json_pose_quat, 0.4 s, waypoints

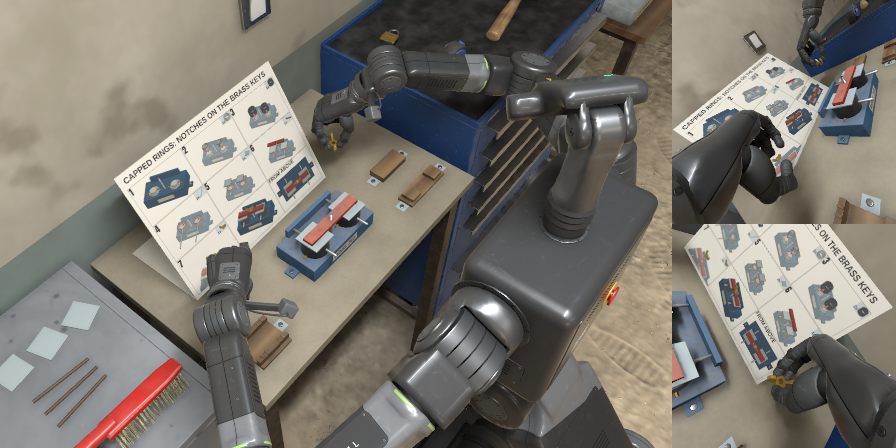R 544 -145 125, 0 0 -100, 84 54 0, 10, tips 16 32 124, 24 56 125, 6 57 125, -10 43 56, -22 42 51. L 450 225 120, 27 -31 -91, -62 67 -41, 9, tips 17 -30 106, 18 -64 108, 6 -44 74, -10 -40 66, -21 -39 59. Base. Camera -118 660 1157, 39 -48 -78, -77 -63 0
{"right": {"position": [0.544, -0.145, 0.125], "rotation": [0.003, 0.477, 0.879, -0.001], "gripper": 0.010, "thumb": [0.016, 0.032, 0.124], "index": [0.024, 0.056, 0.125], "middle": [0.006, 0.057, 0.125], "ring": [-0.010, 0.043, 0.056], "little": [-0.022, 0.042, 0.051]}, "left": {"position": [0.450, 0.225, 0.120], "rotation": [0.072, -0.354, 0.912, -0.196], "gripper": 0.009, "thumb": [0.017, -0.030, 0.106], "index": [0.018, -0.064, 0.108], "middle": [0.006, -0.044, 0.074], "ring": [-0.010, -0.040, 0.066], "little": [-0.021, -0.039, 0.059]}, "base": [0.000, 0.000, 0.000]}

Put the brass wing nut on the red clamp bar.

{"right": {"position": [0.455, -0.031, 0.141], "rotation": [0.000, 0.476, 0.880, -0.002], "gripper": 0.000, "thumb": [0.016, 0.042, 0.121], "index": [0.023, 0.052, 0.124], "middle": [0.006, 0.052, 0.123], "ring": [-0.011, 0.042, 0.056], "little": [-0.021, 0.041, 0.051]}, "left": {"rotation": [0.073, -0.354, 0.912, -0.196], "thumb": [0.018, -0.030, 0.106], "little": [-0.021, -0.039, 0.060]}}
